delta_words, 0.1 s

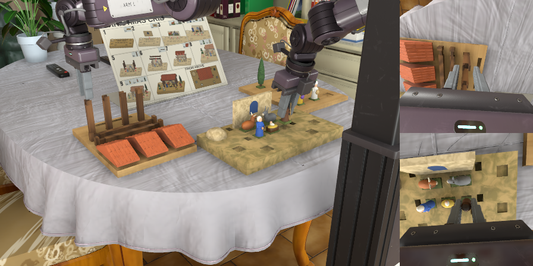R 217 406 1015, -15 97 22, 82 0 57, 19. L -306 345 1025, 0 100 0, -57 0 82, 28. Base. Camera 1252, -1 42 91, 100 2 0

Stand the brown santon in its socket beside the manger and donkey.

R down 9 close 19 L right 0 B500500500
